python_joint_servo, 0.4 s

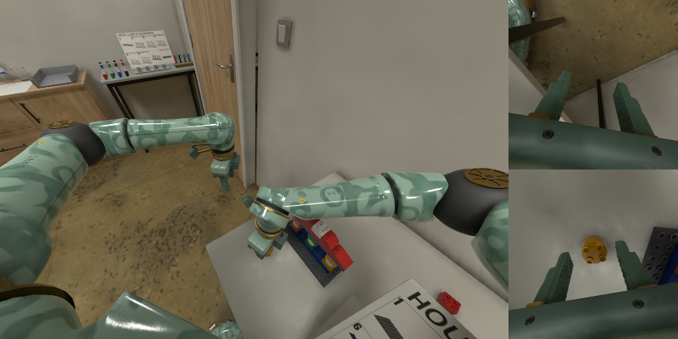R joints 95 1 -110 102 -125 85 8, 361 52 799, 0 0 -100, 94 -33 0, 52. L joints 88 47 -88 101 112 -102 5, 508 236 855, 1 0 -100, 99 16 1, 52. Torso joints 264. Base. Camera 174 26 1301, 66 23 -71, 32 -95 0
right.servo_j([1.663, 0.015, -1.920, 1.780, -2.178, 1.484, 0.147])
right.gripper.move(0.052)
left.servo_j([1.542, 0.824, -1.532, 1.764, 1.951, -1.781, 0.089])
left.gripper.move(0.052)
torso.move(0.264)
base.move(0.000, 0.000, 0.000)

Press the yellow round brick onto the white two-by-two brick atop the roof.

right.servo_j([1.621, 0.015, -1.953, 1.758, -2.210, 1.450, 0.158])
